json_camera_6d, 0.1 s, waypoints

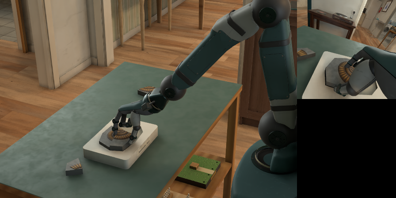R -80 115 1531, -30 92 24, -71 -38 59, 32, tips 15 14 124, 15 77 125, 6 45 63. Base. Camera 882, -2 -88 -47
{"arm": {"position": [-0.080, 0.115, 1.531], "rotation": [-0.634, -0.006, -0.773, -0.713, -0.381, 0.588], "gripper": 0.032, "thumb": [0.015, 0.014, 0.124], "index": [0.015, 0.077, 0.125], "middle": [0.006, 0.045, 0.063]}, "base": [0.000, 0.000, 0.000]}

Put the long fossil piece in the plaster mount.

{"arm": {"position": [-0.079, 0.117, 1.531], "rotation": [-0.612, -0.017, -0.791, -0.712, -0.423, 0.560], "gripper": 0.017, "thumb": [0.016, 0.024, 0.123], "index": [0.016, 0.066, 0.124], "middle": [0.006, 0.045, 0.063]}, "base": [0.000, 0.000, 0.000]}
